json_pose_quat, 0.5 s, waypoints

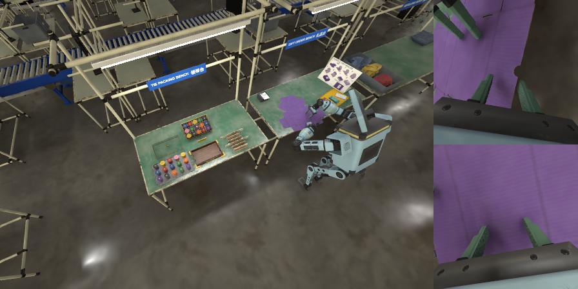R 606 -58 818, 4 34 -94, 99 -13 0, 70. L 472 61 812, 49 -43 -76, -81 9 -58, 50. Base. Camera -235 1539 2548, 48 -20 -85, -43 -90 -4
{"right": {"position": [0.606, -0.058, 0.818], "rotation": [0.116, -0.741, -0.648, -0.129], "gripper": 0.070}, "left": {"position": [0.472, 0.061, 0.812], "rotation": [0.062, -0.581, 0.736, -0.342], "gripper": 0.050}, "base": [0.000, 0.000, 0.000]}

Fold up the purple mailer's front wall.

{"right": {"position": [0.606, -0.058, 0.810], "rotation": [0.116, -0.742, -0.648, -0.128]}, "left": {"position": [0.491, 0.059, 0.839], "rotation": [0.004, -0.606, 0.742, -0.286]}}
